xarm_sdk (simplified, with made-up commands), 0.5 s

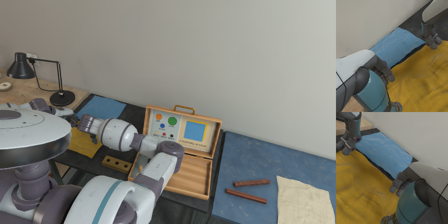R 653 189 38, 0 0 -100, 100 7 0, 62, tips 21 17 153, 30 99 155, 6 99 154. L 656 378 57, 1 0 -100, -98 21 -1, 54, tips 22 -21 153, 30 -95 154, 6 -96 155. Base. Camera -163 -361 1096, 73 13 -67, 25 -97 8
right.set_servo_cartesian([653.1, 189.3, 37.9, 179.9, -0.1, 94.2])
right.set_gripper_position(444)
right.move_thumb(21.5, 16.5, 153.4)
right.move_index(29.8, 98.9, 154.7)
right.move_middle(5.8, 99.4, 154.4)
left.set_servo_cartesian([656.5, 377.9, 56.6, -179.6, -0.2, -102.0])
left.set_gripper_position(384)
left.move_thumb(21.6, -21.3, 153.0)
left.move_index(29.8, -95.4, 154.5)
left.move_middle(6.0, -95.7, 154.5)
base.move(0.0, 0.0, 0.0)

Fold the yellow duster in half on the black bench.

right.set_servo_cartesian([650.4, 189.4, 21.9, 179.9, -0.1, 94.2])
right.set_gripper_position(446)
right.move_thumb(21.8, 16.8, 153.4)
right.move_index(29.8, 98.7, 154.7)
right.move_middle(5.8, 99.5, 154.3)
left.set_servo_cartesian([662.0, 379.5, 22.2, -179.6, -0.2, -101.5])
left.move_thumb(21.4, -22.0, 152.9)
left.move_index(29.8, -95.2, 154.5)
left.move_middle(6.0, -95.5, 154.5)
